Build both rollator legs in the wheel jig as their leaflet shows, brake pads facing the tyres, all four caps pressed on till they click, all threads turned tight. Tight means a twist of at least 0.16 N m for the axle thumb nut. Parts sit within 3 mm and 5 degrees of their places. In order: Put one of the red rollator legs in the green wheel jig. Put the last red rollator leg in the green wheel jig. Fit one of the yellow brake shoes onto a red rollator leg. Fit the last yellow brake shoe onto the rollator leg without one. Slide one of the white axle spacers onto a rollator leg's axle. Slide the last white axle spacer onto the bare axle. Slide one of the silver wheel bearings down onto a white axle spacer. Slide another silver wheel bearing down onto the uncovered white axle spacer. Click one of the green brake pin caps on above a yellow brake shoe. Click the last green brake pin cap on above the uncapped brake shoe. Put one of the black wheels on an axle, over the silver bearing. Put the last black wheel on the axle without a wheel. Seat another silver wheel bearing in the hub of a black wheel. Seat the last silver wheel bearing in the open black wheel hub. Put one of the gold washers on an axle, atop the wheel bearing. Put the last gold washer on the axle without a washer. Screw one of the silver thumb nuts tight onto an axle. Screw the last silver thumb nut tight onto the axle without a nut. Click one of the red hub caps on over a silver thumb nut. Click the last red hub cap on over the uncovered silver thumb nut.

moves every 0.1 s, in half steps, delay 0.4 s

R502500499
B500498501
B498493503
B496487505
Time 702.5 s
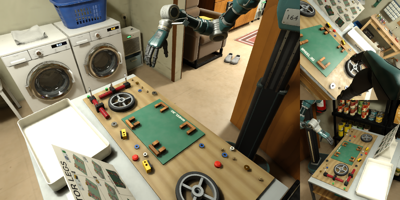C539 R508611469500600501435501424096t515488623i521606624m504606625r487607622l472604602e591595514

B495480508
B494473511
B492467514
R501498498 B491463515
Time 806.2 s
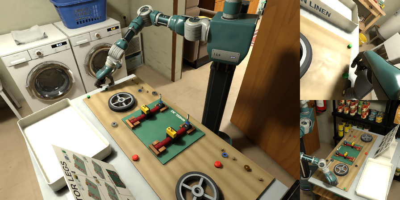C539 R426664491501600501407501463022t516521606i517573607m507543574r490540566l479540560e494585563

R504520499499500502500
R504524499
R504522501t500502500i500495500
R504516499t500501500i501495500
R504508499t500502500
Rt500503500i500495500
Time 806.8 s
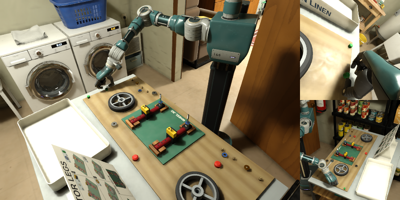C539 R426667491500600501407500463017t517524606i517569607m507543574r490540566l479540560e493585562

Rt500504500i500495500
Rt500504500
Rt500504500i500495500
Ri500495500
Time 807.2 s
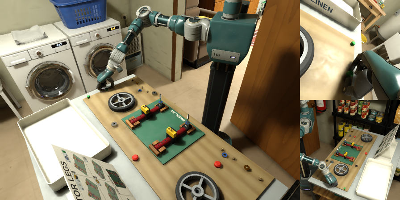C539 R426670491500600500407500463012t517527606i518564607m507543574r490540566l479540560e493585561

Rt501502498i501497498r500500499l500500499
Rt501506496i501493495m500500497r500500497l500500497
Rt501511494i502490493
Rt501509495m500500497r500500497
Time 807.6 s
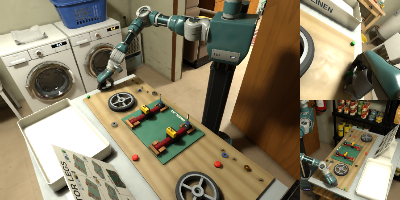C539 R426670491500600500407500463005t517531607i518559608m507543574r490540566l479540560e493585561

Rt501511495i503488494m500500497r500500497l501501498
R502496499m500500497l501501498
R502484499t500510495m500500497r500500497l501501498
R504468499i498488493m500500497r500500497l500500498
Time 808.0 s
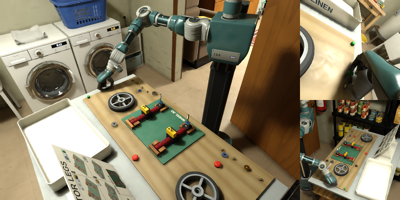C539 R426670491500600500407500463004t518532606i518559608m507544572r490540564l479540557e493585561

R512450490
R523438479t502508496i497489494m500500497r500501497l500500498
R539436460m500500497l500501498
R553440445t501509495i502488493
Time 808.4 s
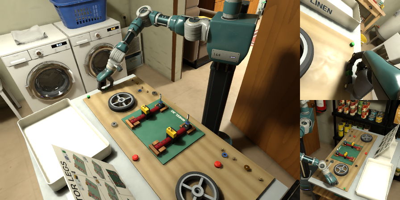C539 R426668491500600500407500463003t517533606i524558608m507544568r490540560l479541555e493585562

R562450433t501510494m500501498r499501499l500501498
R567460427e479512479
R568468425r500501499e473516470
R570474426t500510495i503487492r500502499
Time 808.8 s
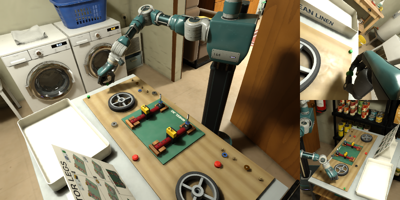C539 R432656485499600500407500463003t518533606i518558608m507544564r490541557l479541552e495584564

R572480425
R572484423
R571486422
R574488423
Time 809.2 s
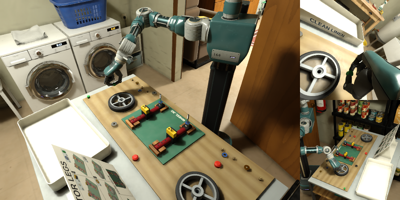C539 R444648471499600500407499463003t519533606i518559608m507545563r490541557l478542551e491586560

R574492423
R574494423
R572498423
R571500428499502498500e472504402
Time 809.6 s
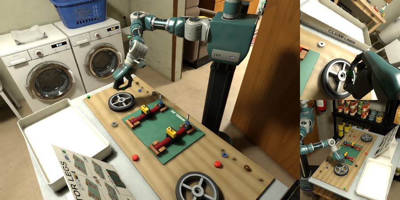C539 R459645455499600500407499463004t519533606i519559608m507545563r490543556l478542551e483588548

R565504436e481504410
R553506445500500500500
R538514464
R521518479
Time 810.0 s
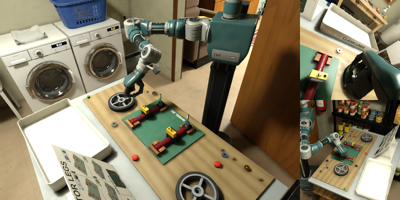C539 R476644437499600500407500464004t519533606i519559608m507545563r490543556l478542551e474591528

R510514493
hold
hold
hold
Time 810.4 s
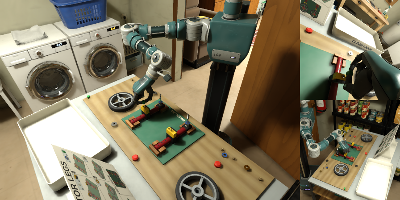C539 R486646427500600500407500464004t519533606i519559608m507545563r490543556l478542551e471592511

R504498501
R505500503
R505504505
R505506503
R504508501
R502508501
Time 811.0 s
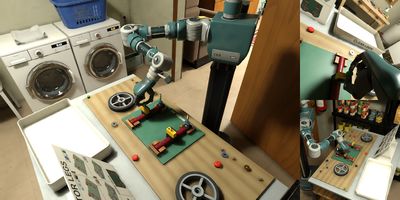C539 R486647426500600500407500464004t519533606i519559608m507545563r490543556l478542551e471593509

R502510501
R502508501
R504508499
R504508499
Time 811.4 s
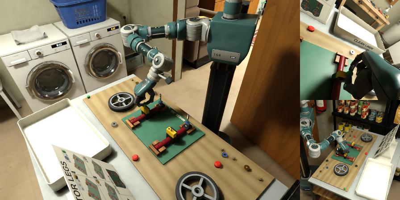C539 R487649427500600500407500464004t519533606i519559608m507545563r490543556l478542551e471594509

R504506501
hold
hold
hold
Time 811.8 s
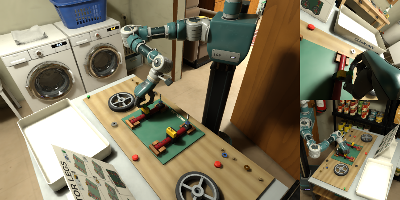C539 R486651427500600500407500464004t519533606i519559608m507545563r490543556l478542551e471595509

R502502499t499509496
R502504499
R502506499
R502508501
R501510502
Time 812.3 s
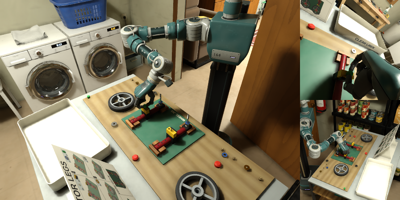C539 R487651427500600500407500464004t518533606i519559608m507545563r490543556l478542551e471595509

R501512502502500499500
hold
hold
Rt501505498i501493496
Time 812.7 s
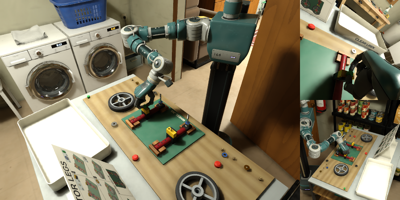C539 R486652427500600500407500464004t517533606i519559608m507545563r490543556l478542551e472595509

R502508501t500501500i500499500
R502506501t500499500i500501500
R502500501t500498500i500502500
R502486501t500497500i500502500
R497470503t500496500i500503500
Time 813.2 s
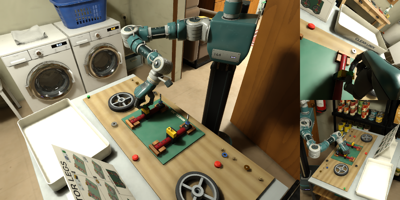C539 R486652427500600500407500464004t518533607i519559607m507545563r490543556l478542551e472595509

R477464515500504500500t499491501i499509500m500499504r500498504l500499503
R454468530500508500500t499490501i498511500m500498507r500499503
R429480543500514500500t499494501m500498508r500498507l501498506
R413488552501520502500t500498499m500500506l500499503
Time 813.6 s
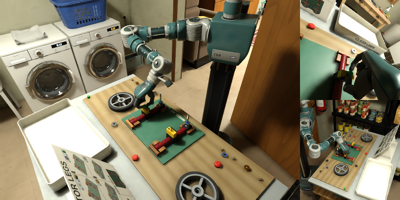C539 R486651427500600501407501464008t518530607i519561608m507545563r490543556l478542551e471595509

R408496555501524502500m500501505r500500504
R408498555500526500500r500500502l500500502
R408502555500528500500r500500502
R406502556501530502500
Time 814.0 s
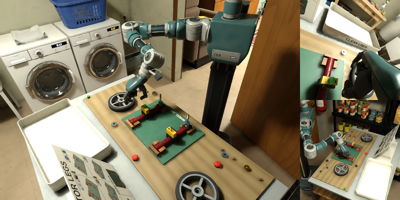C539 R474645433500600501404501471021t517521608i517572608m507542570r490541561l478540555e472592518

R406504556501530502500r500500502l500500502
R408508555499530502500
R408510555499530502500
R408512555501530502500r500499500l501499501
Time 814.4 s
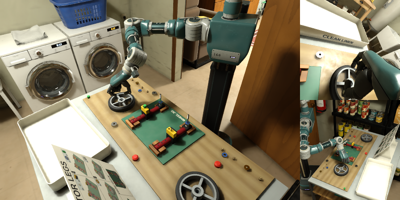C539 R454646445501600501400501491022t517521606i517572608m507544574r490541565l478540557e475591529

R410516555500530500500
R409520553500528500500
R411526552501524502500e495500489
R417532551501522502500e491500484
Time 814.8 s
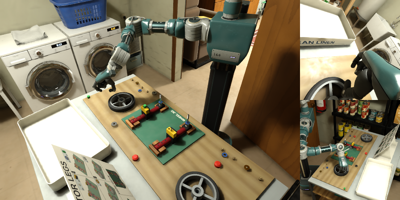C539 R433648457500600501401500513022t517521606i517572608m507544574r490541566l478540559e476590535

R429540543501518502500
R447546532501514502500
R472546518
R490538507
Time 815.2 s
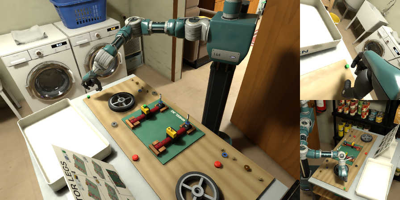C539 R413653468501600501405501532022t517521606i517572608m507544574r490540566l479539560e476591533

R501520502499500502500
hold
hold
hold
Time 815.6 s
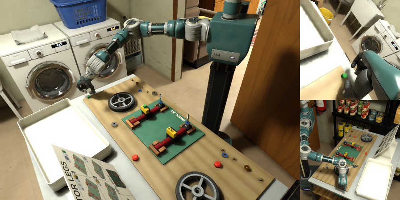C539 R403662474501600501408501540022t517521606i517572608m507544574r490540566l479539560e475592529

R503510503t500503500i500497500
R504522505t500505500i500495500
R504526505i500495500
R505522503i500495500
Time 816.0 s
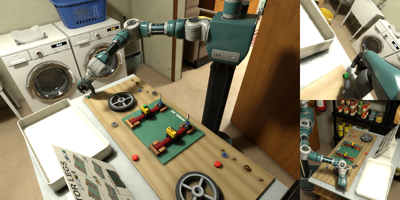C539 R403664474501600501408500540022t517521606i517572608m507544574r490540566l479539560e475593529

R504516501t500502500i500495500
R504508501t500502500i500495500
Rt501502500i501495500
Rt501503500i501495500
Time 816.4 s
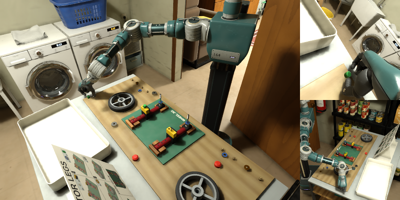C539 R403669475501600501408500540015t517525606i517567608m507544574r490540566l479539560e475594528

Rt501504500i501495500
Rt500504500i501495500
Rt499504500i500495500
Rt500501499i500498498
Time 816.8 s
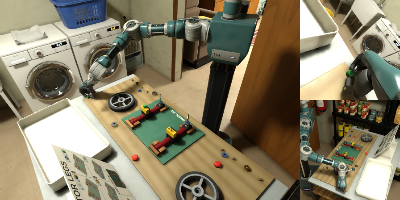C539 R403671475501600501408500540010t517528606i518562608m507544574r490540566l479539560e475594528

Rt501506497i501494496m500500497r500501498l500501498
Rt501510494i502490493r500500497l501500497
Rt501511495m500500497
Rt501511495i503488493m500500497r500500497l501500497
R502496501t500509496i502489494m500500497r500500497
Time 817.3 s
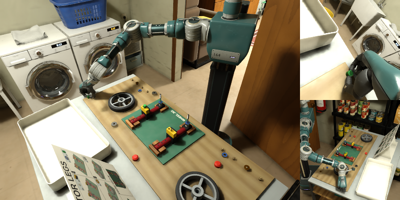C539 R403671475501600501408500540005t517531607i518558609m507544574r490540566l479539560e475594528

R502480501t500505498i500492497m500500497l500500498
R506462498i496492496m500500497r500500497l500500498
R521448488500494500500m500500497l500500498
R537442475500490500500t501504498i501493496m500500497r500501497l500501498
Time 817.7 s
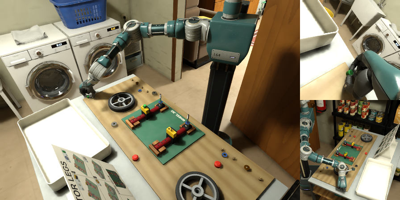C539 R403671475501600501408500540003t518533606i520558608m507544570r490540563l479539557e475594528

R556442457500486500500m500500497l500501498
R572450444500482500500i501492496
R580460438500478500500t500506496i501491495m500501498r499501498l500501499
R584468437502476499500t500507496i502490494l500501499
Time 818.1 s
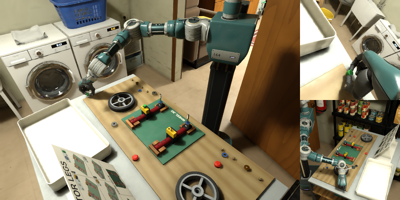C539 R404664474501600501408500538003t518533607i519558609m507544567r490540560l479539554e475593530

R585474434502474499500t500509495i502489493
R585476434500472500500t500510495i502488493r500502499l500501499
R585480434500472500500t500508496i501489494e493494481
R588482436499472498500t500509495i502488493
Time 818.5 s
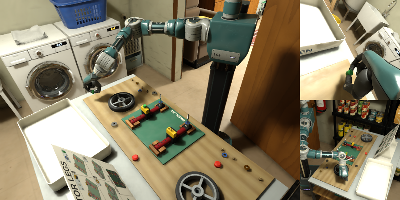C539 R418654463500600500403500526003t519533607i519558608m507544563r490541557l479540552e476591532

R589484433499470498500t500508496i502489494
R587488434500470500500t500504497i502493496
R587490434500468500500t500503498
R587490434499468498500e490498459
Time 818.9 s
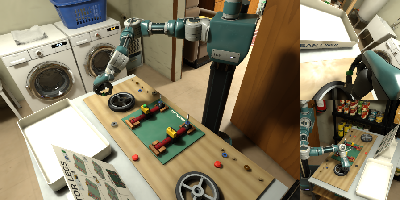C539 R436649449499600501400499507003t518533607i518558608m507545563r490543556l478542551e475591529

R587490434499468498500i501493496
R587490434500470500500
R587494434500470500500
R587494434500470500500
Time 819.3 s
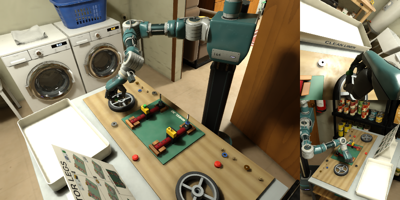C539 R454646435499600501401499484003t518533606i519558608m507545563r490543556l478542551e473592522

R587496434500472500500e499500432
R587496434500474500500
R589498433499474498500
R587500434499476498500
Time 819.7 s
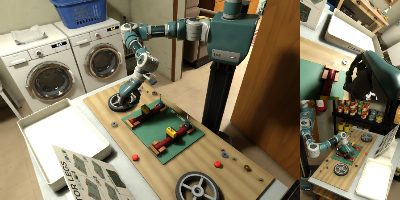C539 R472645420499600501407500462003t519533607i519558608m507545563r490543556l478542551e471592509

R585502434500478500500e515502421
R584502437498480501500
R577504443498484501500
R565506452500490500500
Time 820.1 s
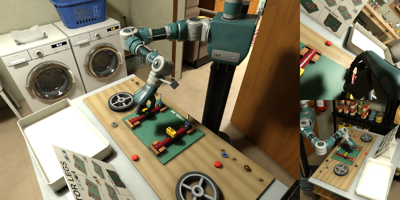C539 R488644408499600501416500446003t519533607i519558608m507545563r490543556l478542551e472593493

R545512468500494500500
R526516482
R511512495
hold
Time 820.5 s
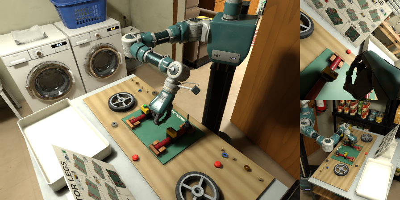C539 R508645392499600501426500433003t519533607i519558608m507545563r490543556l478542551e476594476

R502500501
hold
hold
hold
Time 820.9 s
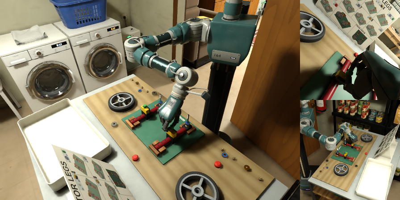C539 R514648388500600501428500431003t519533607i519558608m507545563r490543556l478542551e479596469

hold
R503500503498500499500
R504504505
R503508503500500500500
R502510501
R502510499
R502512501
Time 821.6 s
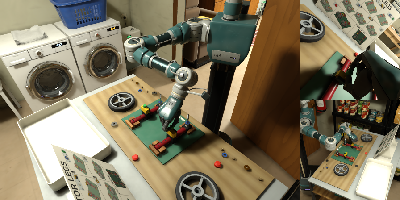C539 R514648388500600500428500431003t519533607i519558608m507545563r490543556l478542551e479596470

R502512501
R502510501t499504498i501492496
hold
hold
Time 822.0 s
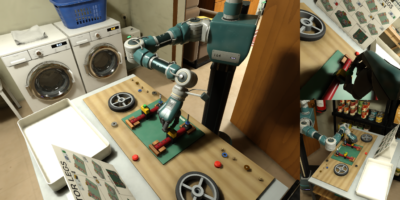C539 R514650388500600500428500431003t519533607i519558608m507545563r490543556l478542551e479597470

R504498501t499503498
Rt500503498
hold
R502502501
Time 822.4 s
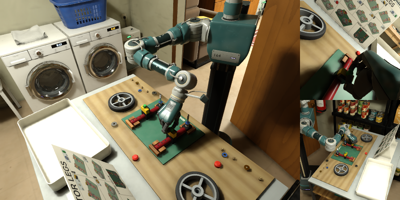C539 R514652388500600500428500431003t518533607i518558608m507545563r490543556l478542551e479598470

hold
R502504501
R504506501e500496500
R504508501t500504498
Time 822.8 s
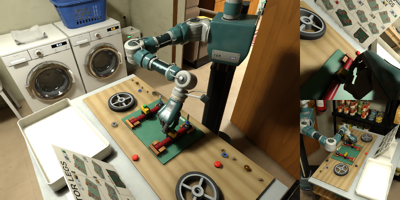C539 R514652388500600500428500431003t518533607i518558608m507545563r490543556l478542551e479598470

R504508501t500505498i502491496
Rt500506497i502490495
Rt500507497i502489494
Rt500508496i502488494
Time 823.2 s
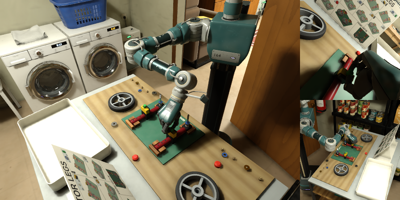C539 R514652388500600500428500431003t518533606i518558608m507545563r490543556l478542551e479598470

Rt501509495i503488493
R502506501t501509496
Ri502488494
R502506501
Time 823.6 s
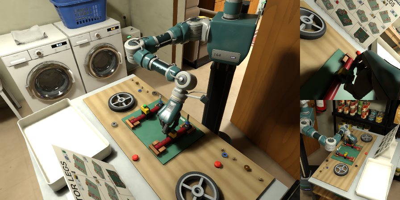C539 R514653388500600500428500431003t518533606i518557607m507545563r490543556l478542551e479598470

R502508501
R502510501
hold
hold
